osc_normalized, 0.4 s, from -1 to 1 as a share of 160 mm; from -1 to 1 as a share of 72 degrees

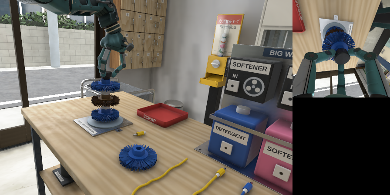R 600 171 215, -20 8 -98, -89 40 22, 39, tips 0 -26 151, 25 14 152, -25 15 152. Base. Camera 182 -497 366, 66 69 -30, 73 -68 7

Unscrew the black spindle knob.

[-0.004, 0.000, -0.002, 0.005, 0.003, -0.024, 0.42, 0.000, -0.169, 0.073, 0.224, 0.122, 0.135, -0.224, 0.116, 0.128, 0.000, 0.000, 0.000]
